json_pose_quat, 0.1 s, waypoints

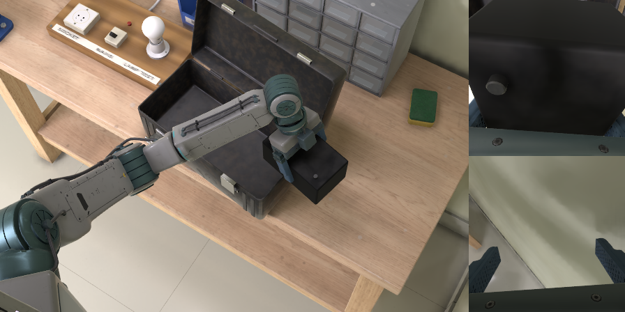R 434 -373 526, 68 -4 -73, 13 -98 17, 110. L 627 442 187, 21 -29 -93, 86 52 3, 100. Camera 364 -210 1564, 7 45 -89, 98 -22 -3
{"right": {"position": [0.434, -0.373, 0.526], "rotation": [0.055, 0.926, 0.091, 0.363], "gripper": 0.110}, "left": {"position": [0.627, 0.442, 0.187], "rotation": [0.165, 0.485, 0.855, -0.078], "gripper": 0.100}}

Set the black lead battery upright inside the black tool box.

{"right": {"position": [0.430, -0.374, 0.527], "rotation": [0.055, 0.925, 0.090, 0.365]}, "left": {"position": [0.548, 0.524, 0.194], "rotation": [0.162, 0.492, 0.852, -0.078], "gripper": 0.080}}
